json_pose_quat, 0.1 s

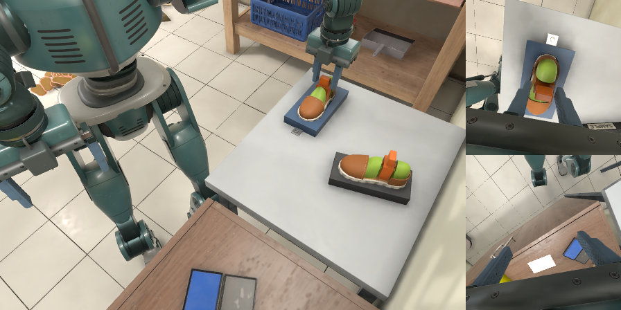R 318 -152 242, 0 0 -100, 0 100 0, 110. L 237 467 85, 0 -2 -100, 93 35 0, 40. Base. Camera 714 -63 675, -54 28 -79, 52 85 -5
{"right": {"position": [0.318, -0.152, 0.242], "rotation": [0.000, 0.000, -1.000, 0.000], "gripper": 0.110}, "left": {"position": [0.237, 0.467, 0.085], "rotation": [0.007, 0.568, 0.823, -0.006], "gripper": 0.040}, "base": [0.000, 0.000, 0.000]}

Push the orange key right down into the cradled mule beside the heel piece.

{"left": {"position": [0.237, 0.466, 0.087], "rotation": [0.009, 0.568, 0.823, -0.005]}}
